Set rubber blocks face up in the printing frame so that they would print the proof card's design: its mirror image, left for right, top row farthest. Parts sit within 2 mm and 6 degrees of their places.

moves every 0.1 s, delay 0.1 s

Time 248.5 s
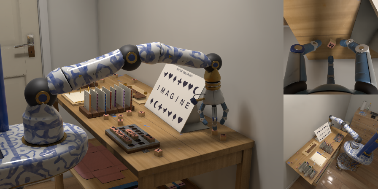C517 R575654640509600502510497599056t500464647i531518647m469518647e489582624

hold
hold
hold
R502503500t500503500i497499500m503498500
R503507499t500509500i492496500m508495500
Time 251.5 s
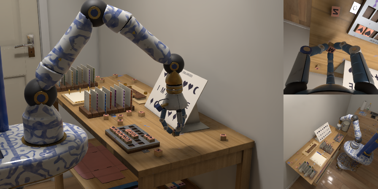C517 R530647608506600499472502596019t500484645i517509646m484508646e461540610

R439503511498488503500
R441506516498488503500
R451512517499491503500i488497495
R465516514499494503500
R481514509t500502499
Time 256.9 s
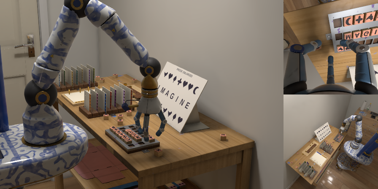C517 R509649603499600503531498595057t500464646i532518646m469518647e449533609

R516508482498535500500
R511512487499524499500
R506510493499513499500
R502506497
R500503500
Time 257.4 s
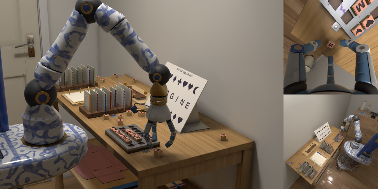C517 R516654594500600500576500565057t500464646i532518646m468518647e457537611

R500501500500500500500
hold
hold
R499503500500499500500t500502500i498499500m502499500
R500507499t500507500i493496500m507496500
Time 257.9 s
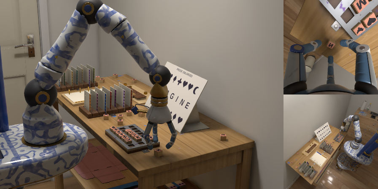C517 R516654594500600500577500564057t500464646i532518646m468518647e457538611

R500511499500499500500t500511500i490494500m510494500
R500513500500499499500t500511500i490494500m510494500
R500510500t500511500i490494500m511494500
R500507500t500501500i498499500m503499499
Rt500504498i494497497m507496497
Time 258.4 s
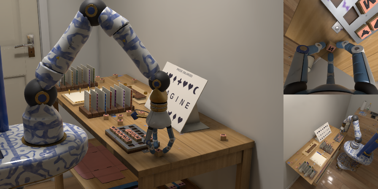C517 R516659594500600500575500566031t500477646i521512646m480511647e460539611

R500501500t500503500i497498500m503498500
Rt500503501i499500501m500500501
Rt500502501i502502501m498502501
Rt500499500i498500499m503499499
Rt500503498i493497497m507496497
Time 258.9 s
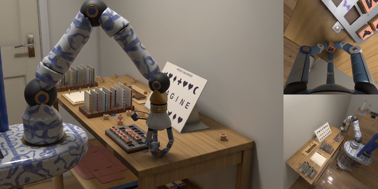C517 R516660594500600500576500566025t500481647i519510647m482510647e461540611

Rt500507497i488493495m512493495
Rt500508497i488493495m512494495
hold
Rt500504498i488496495m512497495
hold
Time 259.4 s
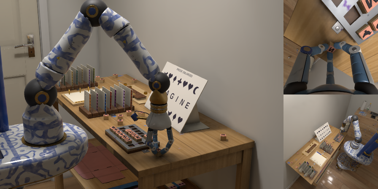C517 R516660594500600500576500566018t500485645i517508646m484506646e461540611

Ri488497495
hold
Rm512498495
Rt500503499
R500499500
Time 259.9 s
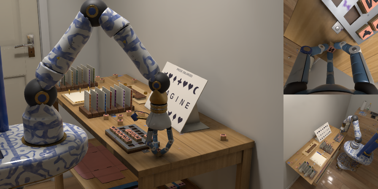C517 R516660594500600500576500566018t500485645i517508646m484507646e461540611

R499495501i487497495
R498488503500503500500
R493474510500511500500m513498495
R487461519500521500500
R478454531500534501500
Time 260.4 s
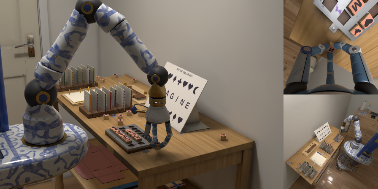C517 R514653597501600500582499557018t500485645i517508646m484507646e456537612

R473456539500544501500i487497495
R469468544500550501500
R468482546500552501500t500502499
R468496547500552501500
R468506546500552501500
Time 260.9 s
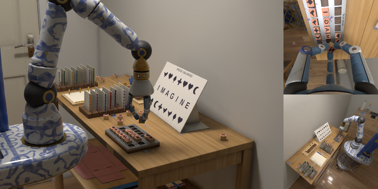C517 R500636619501600500598499479019t500485645i517509646m484507646e434528613

R469518544501550500500i486498494m513498494e489500514
R471528541501546500500
R478534532501536500500i487498494
R485533521500524500500
R493523510501512500500m513499495
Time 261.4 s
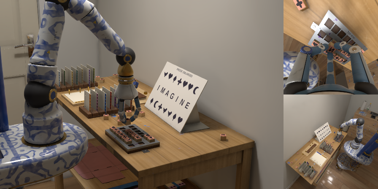C517 R487649639501600500555500417019t500485645i517509646m484507646e429528622

R497512504501505500500t500501500
R500505500
hold
R500500500
hold
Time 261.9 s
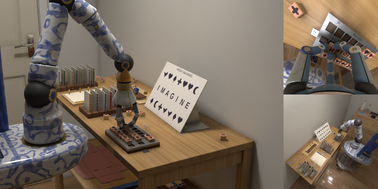C517 R486654641501600501549500413019t500485645i517509646m484507646e432531628

hold
R500501501498499500500
R500503501497499500500
R500504501
R500504500
R500504500i486498495
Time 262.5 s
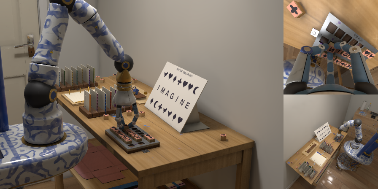C517 R485655641501600498550498413019t500485645i517509646m484507646e432531629

R500504500t500501500
R500503500
Rm514499494
Rt500500499i486498494
hold
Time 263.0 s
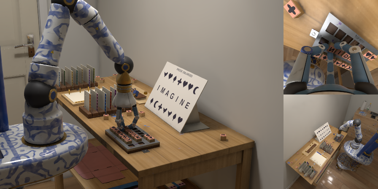C517 R485657641501600498550498413019t500485645i517509646m484508646e433532630

Rt500497499i502501499m498501499
Rt500497499
Rt500496500i502502500m498502500
Rt500494501i503502500m498502500
Rt500494501i503503500m497502500
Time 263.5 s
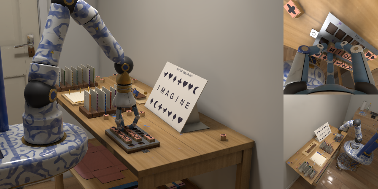C517 R485657641501600498550498413025t500481644i520511646m482509645e433532630

Rt500495501i502502500m497502500
Rt500497501i501501501m499501501
Rt500498501i500500501
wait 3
R501492499499499500500t500495500i505503500m493505500
R505484497499496500500t500490500i509505500m489507500
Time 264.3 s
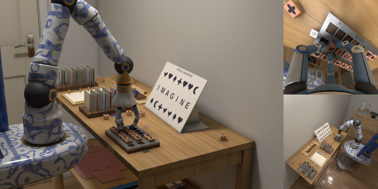C517 R485657641501600498550498413033t500474646i522513647m480511646e433532630

R517479491500486499500i509505500
R531480484501476499500
R545486479500465499500
R556493476499456498500
R562498478499452497500
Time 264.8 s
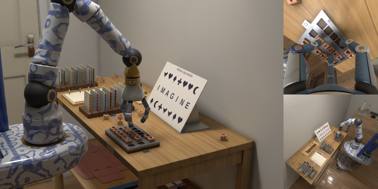C517 R497648635503600499575497434055t500464646i531518647m469518646e435531625

R564499480499451497500
R564500484499450497500
R565500487498450497500
R565500492497450496500
R566500496497451496500
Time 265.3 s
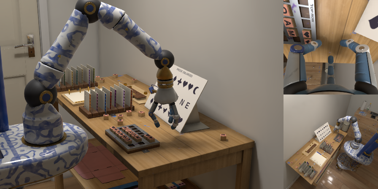C517 R530647624507600500598493516056t500464646i531518647m469518646e457540622

R566501500497451496500
R567501503497451495500
R567503507496451495500
R564507510496454495500
R552514512496463496500
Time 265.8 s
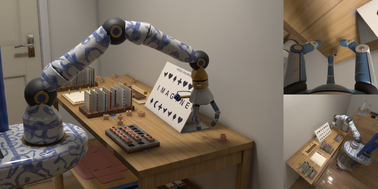C517 R564647623512599502550492586056t500464646i531518647m469518646e480559615

R538519510497473496500
R521517507499485497500
R509511504500494498500
R502504503500498498500
hold
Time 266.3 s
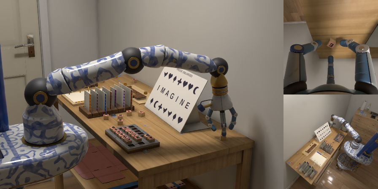C517 R581655626514599503510496599056t500464646i531518647m469518646e492583614

hold
hold
R501504500t500502500i497499500m502499500
R501507500t500507500i493496500m507496500
R501511500t500511500i489494500m510494500
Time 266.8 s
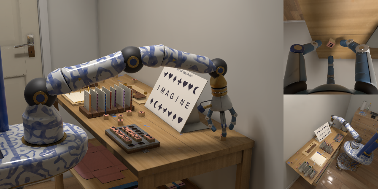C517 R581655627516599503509496599055t500464646i531518647m469518646e492582614

R501512500t500511500i489494500m510494500
R501511499t500511500i489494500m510494500
R501507499t500501500i497498499m503499499
R500503500t500505498i493496497m507496497
Rt500503500i499499500m501500500
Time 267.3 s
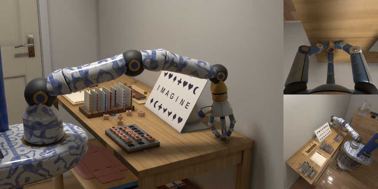C517 R582661626516599503509496599026t500479646i518510647m481511647e492585614

Rt500502500i497498499m503499499
Rt500503499i493497497m507497498
Rt500506497i489494495m511494495
hold
hold
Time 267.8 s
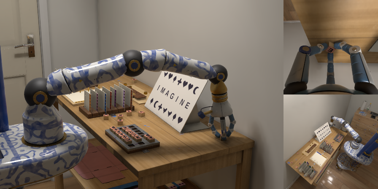C517 R582661627516599503509496599022t500482645i517508646m483509646e492585614

R499496500500501501500m510497496
R495489499500503501500
R485478497501510501500t500504499
R472469495502518502500
R457470494502530504500i489497495m510498496e470442508
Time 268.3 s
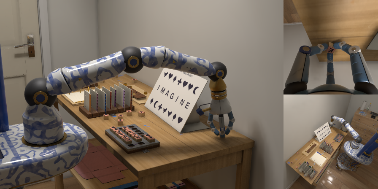C517 R580657626515599502516495599020t500483645i516507646m483508645e490579614

R445478494502539505500e463443512
R438488496502543505500e461450513
R436495498502545506500t500503498e461459513
R437499502501546506500
R438500505500546505500
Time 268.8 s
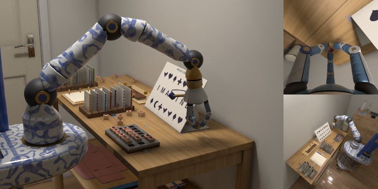C517 R552647624509600500573493568020t500483645i516508646m483508646e472551620

R438500508499546504500
R439499510498546504500
R440499514498546504500
R440500518497546504500
R441500521496546503500
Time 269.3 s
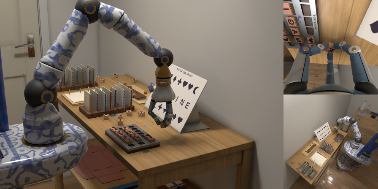C517 R520647629501600496600498492020t500483645i516508646m483508645e452538627

R442501523495546503500m511498496
R443503525495544502500
R448507526494541502500
R460512522495532501500
R472516516496523501500i488497495
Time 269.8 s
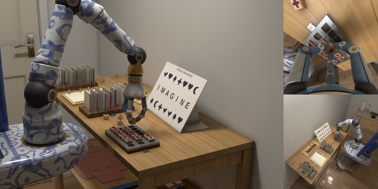C517 R491649642492599491564498423020t500483645i516508646m483509646e435533632

R485513509498512501500
R494508504500505501500
Rm511498495
Rt500502499
hold
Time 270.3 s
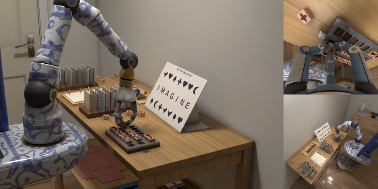C517 R483654647489599490546496411020t500483645i516508646m483509646e434535637

hold
R500501500500500497500
R499503501501501492500
R499504502502502491500
R499504501501501494500
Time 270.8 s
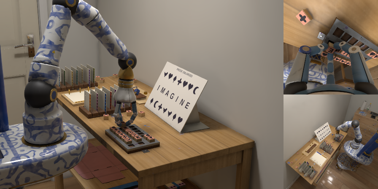C517 R483655647494599491545494411020t500483645i516508646m483508645e432534636

R500505500
R500506500
R500504500
R500502500
Ri487498495
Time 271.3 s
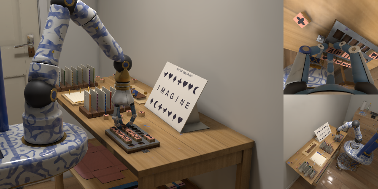C517 R483657647499600491544493410020t500483645i516508646m483509645e431534637

Rt500502500
hold
Rt500497499i503501500m498501500
hold
Rt500497499m498502500
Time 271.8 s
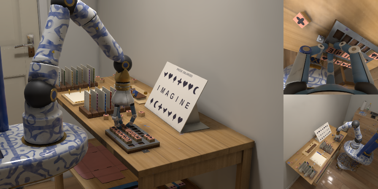C517 R483657647499600491544493410021t500482645i517508646m482509645e431534637

Rt500496500i503501499m498502499
Rt500497501i503502500m498501500
Rt500497502m499501501
Rt500497502i501502501m500500501
Ri500502501m501500501
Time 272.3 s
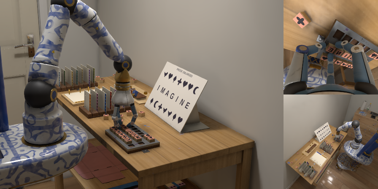C517 R483657647499600491544493410032t500476646i521511646m480511646e431534637

Rt500498501
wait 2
R500492500i501501500m498502500
R502484501500499500500
R506475507501494500500
R512469516501489501500
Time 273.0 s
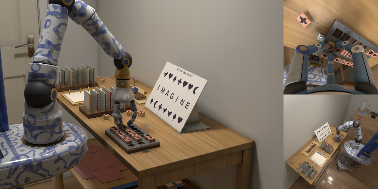C517 R483653648499600492545493411035t500474647i522513647m479512646e430533635

R521461528501481502500
R530456539502473502500e505504505
R535454546503468502500e511508512
R538456549503465502500
R538466550503464502500
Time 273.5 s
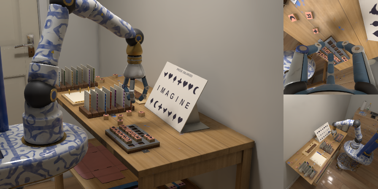C517 R497631665500600495578497438035t500474647i522513647m478513646e431533634

R537479549504466501500
R533491543504470500500
R527497535503475500500
R518500524502483500500
R510501513502491500500
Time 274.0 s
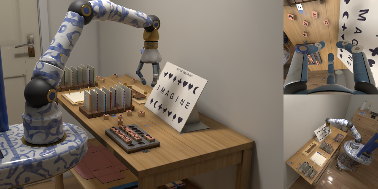C517 R514623687500600499599500486035t500474647i522513647m478513646e445544645

hold
hold
hold
hold
B500503500
B500507500
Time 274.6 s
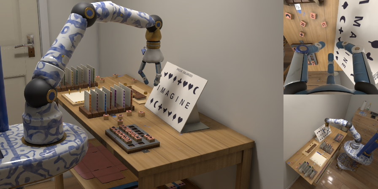C517 R515623689500600500600500491035t500474647i522513647m478513646e447546646

R500500501 B500513500
B500519500
B500525500
B500530500
B500535500
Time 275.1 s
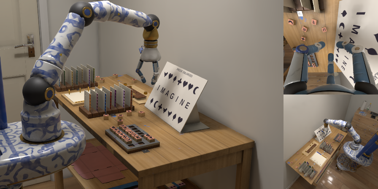C517 R512623695500600500600500491035t500474647i522513647m478513646e444546653

B500539500
B500544500
B500547500
B500550500
B499553500
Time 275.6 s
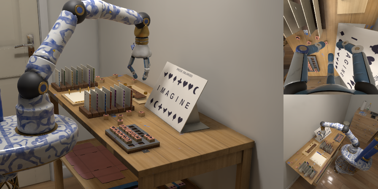C517 R502624714500600500600500491035t500474647i522513647m478513646e434546671

B499554500
B500555500
B500556500
B500556500
B500555500
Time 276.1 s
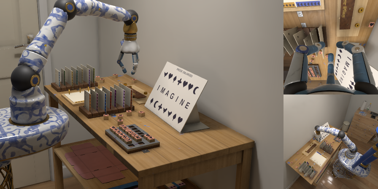C517 R489624739500600500600500491035t500474647i522513647m478513646e421546696

B500554500
B500552500
B500549500
B500546500
B500543500
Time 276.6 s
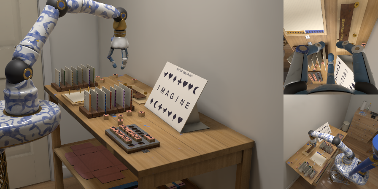C517 R476624764500600500600500491035t500474647i522513647m478513646e408546721

B500539500
B500534500
B499530500
B499524500
B500519500
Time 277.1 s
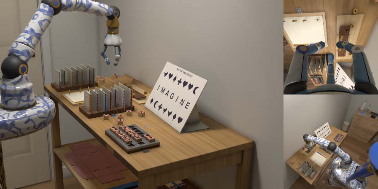C517 R467624781500600500600500491035t500474647i522513647m478513646e399546738

B501513500
B500507500
hold
hold
hold
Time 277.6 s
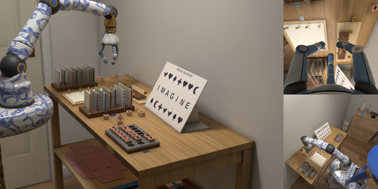C517 R464623786500600500600500491035t500474647i522513647m478513646e396546743

hold
hold
R502500502501498499500
R505500507501496499500
R511500518503489496500
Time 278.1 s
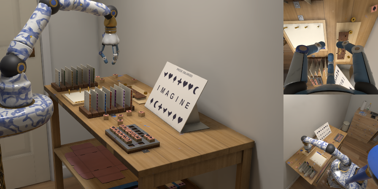C517 R465624787501600501600499493035t500474647i522513647m478513646e396546743

R519501529505482493500
R526504540507476491500
R531508547508472488500
R533518551507470486500
R533528551506469484500
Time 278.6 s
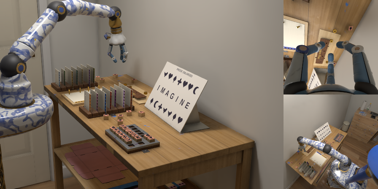C517 R478626805513598512594484530035t500474647i522513647m478513646e403555748

R531538548505471484500
R528542542505475485500
R519538530504483489500
R512532518502490493500
R506520508501495496500
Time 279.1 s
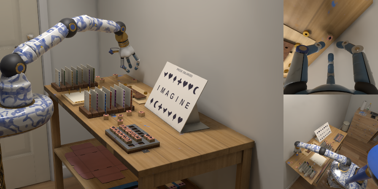C517 R491644825526593526569463563035t500474647i522513647m478513646e413575756

R502511503
R500503501
hold
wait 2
Rt500506501i502501500m497501500
Rt500512497
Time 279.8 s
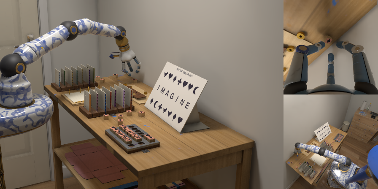C517 R492649827528592527566461565035t500474647i522513647m478513646e414579757

Rt500517492i502501500
Rt500516491
Rt500515490
Rt500514489
Rt500513490
